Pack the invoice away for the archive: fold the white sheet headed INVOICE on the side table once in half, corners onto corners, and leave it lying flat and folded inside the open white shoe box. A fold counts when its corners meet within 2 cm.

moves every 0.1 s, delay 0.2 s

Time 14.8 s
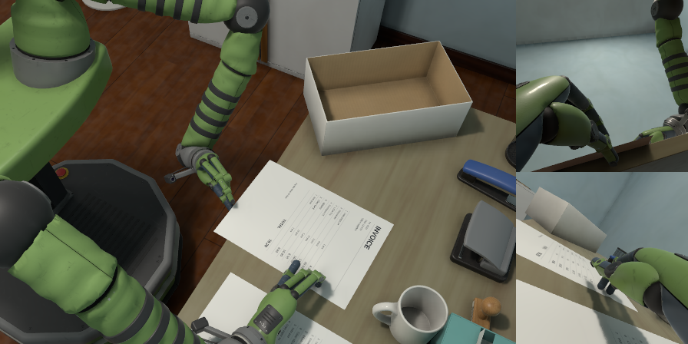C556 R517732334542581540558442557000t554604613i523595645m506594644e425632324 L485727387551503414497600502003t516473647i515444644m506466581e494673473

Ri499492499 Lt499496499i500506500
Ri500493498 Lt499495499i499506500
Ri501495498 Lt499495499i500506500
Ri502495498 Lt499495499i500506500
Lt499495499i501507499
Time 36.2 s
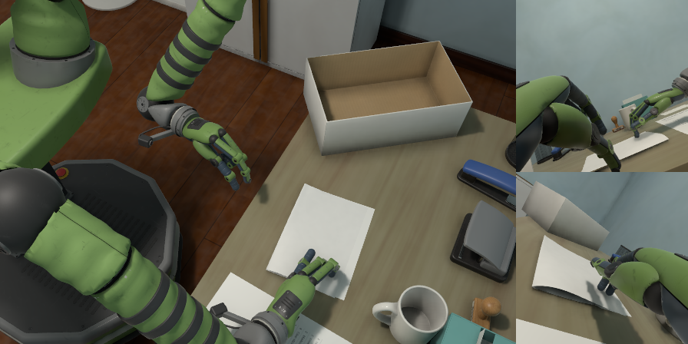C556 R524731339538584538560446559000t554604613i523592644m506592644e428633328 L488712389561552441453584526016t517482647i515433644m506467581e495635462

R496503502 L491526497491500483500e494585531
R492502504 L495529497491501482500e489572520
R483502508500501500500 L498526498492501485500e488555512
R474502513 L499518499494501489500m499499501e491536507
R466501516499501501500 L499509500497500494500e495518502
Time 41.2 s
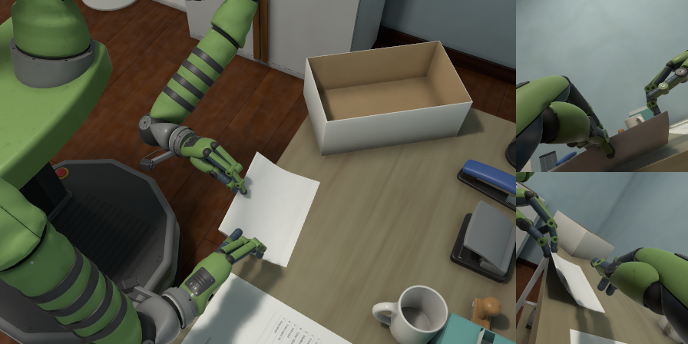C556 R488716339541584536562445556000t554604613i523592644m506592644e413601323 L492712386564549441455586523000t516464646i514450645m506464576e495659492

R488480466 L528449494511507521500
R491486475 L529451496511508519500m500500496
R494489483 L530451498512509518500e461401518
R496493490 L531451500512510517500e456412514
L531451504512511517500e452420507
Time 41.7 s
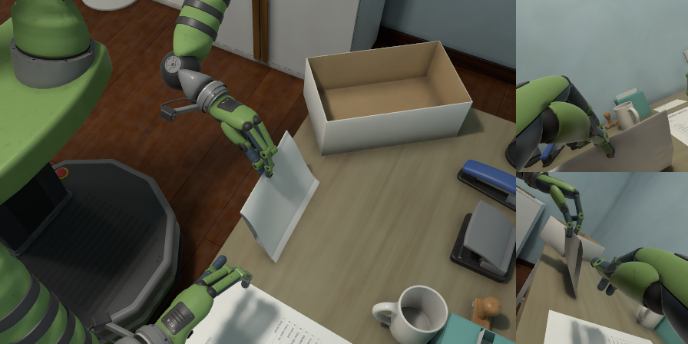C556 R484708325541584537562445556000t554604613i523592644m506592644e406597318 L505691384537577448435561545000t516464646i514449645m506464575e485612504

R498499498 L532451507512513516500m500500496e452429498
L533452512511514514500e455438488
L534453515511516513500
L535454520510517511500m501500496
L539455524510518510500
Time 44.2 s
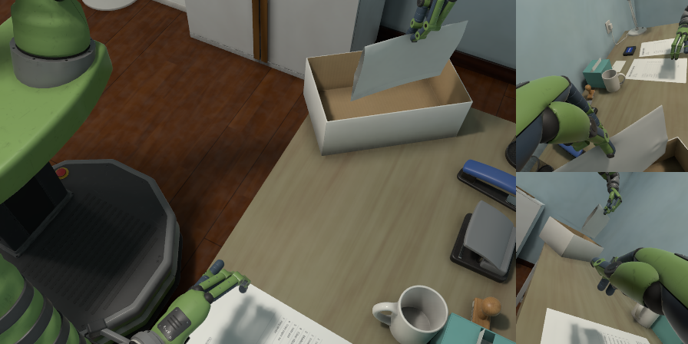C556 R483707323541584537562445556000t554604613i523592644m506592644e406596318 L572655432477597490485507599000t516464646i514449645m507465570e491615478

hold
L497498500
hold
hold
hold
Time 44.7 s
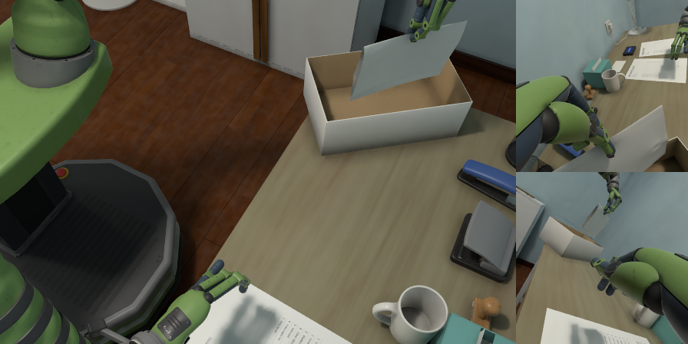C556 R483707323541584537562445556000t554604613i523592644m506592644e406596318 L571655432477597490485507599000t516464646i514449645m507465570e491614479

hold
hold
L498505499500501500500
L498514498500502500500
L499528496501503500500
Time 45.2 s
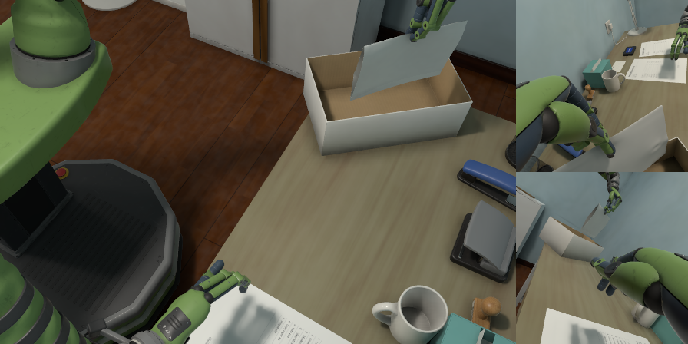C556 R483707323541584537562445556000t554604613i523592644m506592644e406596318 L571655432477597490485507599000t516464646i514449645m507465570e491615479

L499539494502505500500
L499548492502506500500
L500551492502506500500
L499549496501504500500
L498544502499503500500
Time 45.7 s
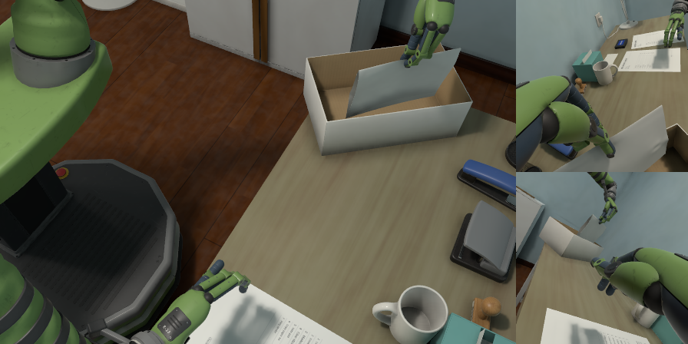C556 R483707323541584537562445556000t554604613i523592644m506592644e406596318 L572674430476597494492505600000t516464646i514449645m507465570e494623476

L496534515496502499500
L494526526493501499500
L493521534491500499500
L492520535489500499500
L493522533489500499500
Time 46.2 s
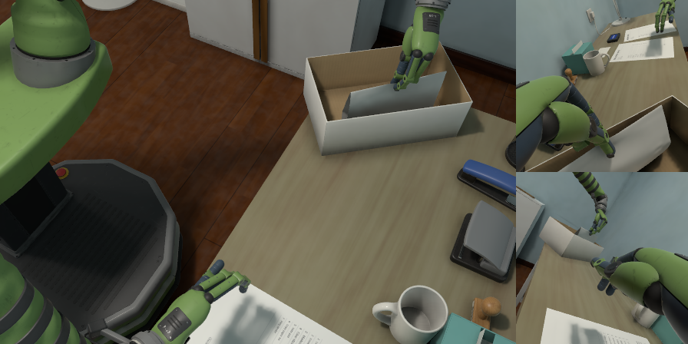C556 R483707323541584537562445556000t554604613i523592644m506592644e406596318 L571690437477596488496511599000t516464646i514449645m507465570e494628486

L493523531491500499500
L494526525494500500500
L495527519
L497526512500500500500
L498522508503500500500
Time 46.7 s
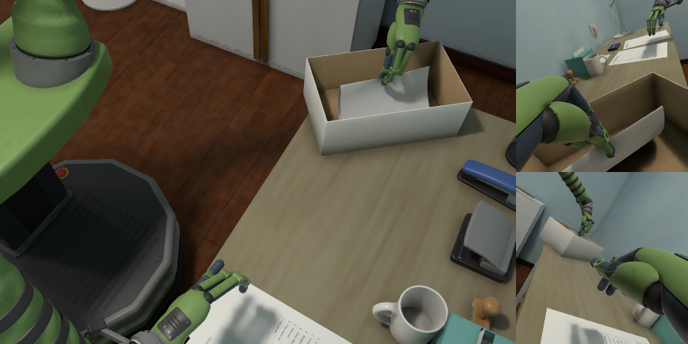C556 R483707323541584537562445556000t554604613i523592644m506592644e406596318 L569702449477594476496524597000t516464646i514449645m507465570e493634498

L498516503
L498510501502500500500
hold
L498501500501500500500
hold
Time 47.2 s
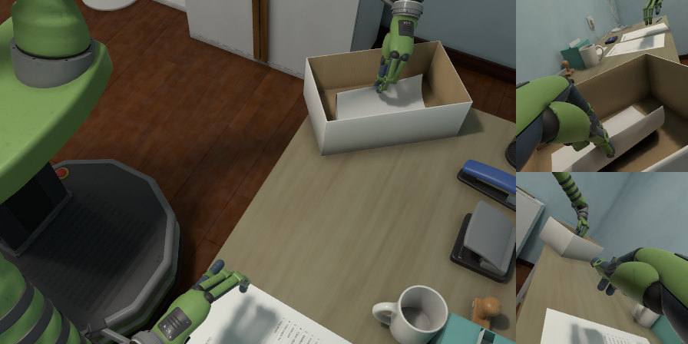C556 R483707323541584537562445556000t554604613i523592644m506592644e406596318 L568710452477595478496521598000t516464646i514449645m507465570e493638498

hold
hold
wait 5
Lt499493499i502509495m500500497
Lt499507501i501496498m500501502
Lt499524501i500482499m500500505
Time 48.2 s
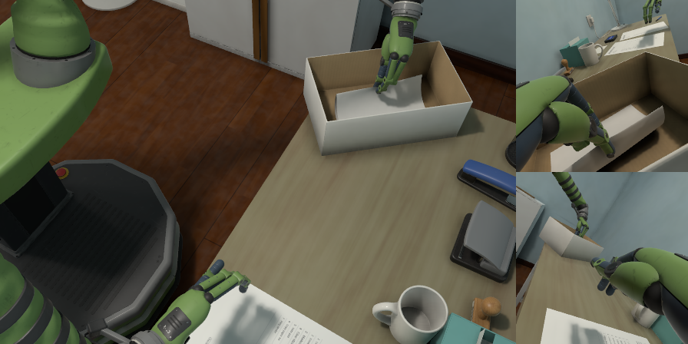C556 R483707323541584537562445556000t554604613i523592644m506592644e406596318 L568710452477595479496521598000t516464646i514449645m507465570e493638498

Lt499529500i500477500m500501509
hold
Lm500500506
Lm500500503
hold
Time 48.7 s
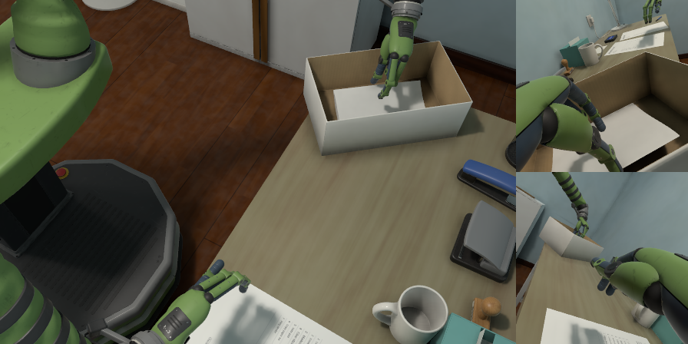C556 R483707323541584537562445556000t554604613i523592644m506592644e406596318 L568710452477595479496521598030t516491646i515426644m506466578e493638498

L499497499m500500502
L499494499501500500500
L499487499502500500500
L498479499503500500500
L499468498503500500500
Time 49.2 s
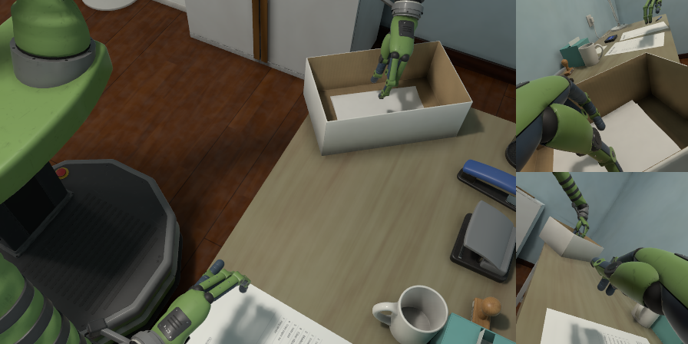C556 R483707323541584537562445556000t554604613i523592644m506592644e406596318 L568708451477595480496520598031t516493646i515426644m506466580e493637498

L499458496
L500450495500500500500
L500445494498500500500
L501443496496499500500
L503443499495498499500
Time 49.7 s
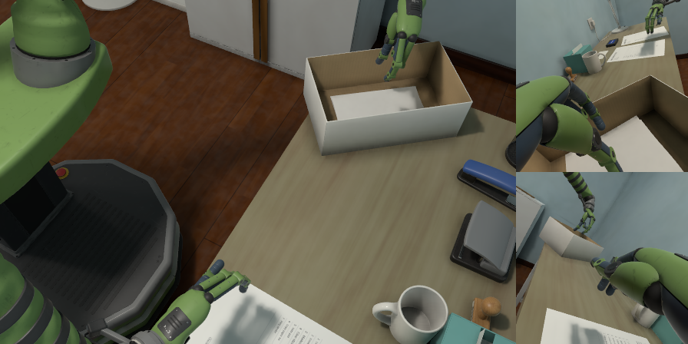C556 R483707323541584537562445556000t554604613i523592644m506592644e406596318 L569689450477595481496518598032t516493646i515426644m506466580e492626497

L507446504493498499500
L511449509492497499500
L511460511493497500500
L507472509495497500500e513531470
L501485505497499500500e510528473
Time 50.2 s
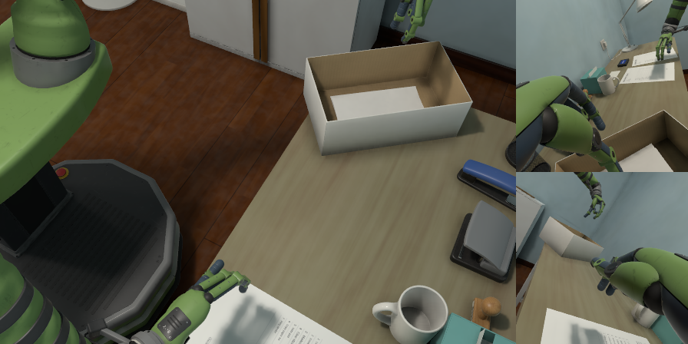C556 R483707323541584537562445556000t554604613i523592644m506592644e406596318 L573665452479593471492528596032t516493646i515426644m506466580e493626492

L498493502e504517485
Le501508494
L497499499500500500500
L497499500
hold
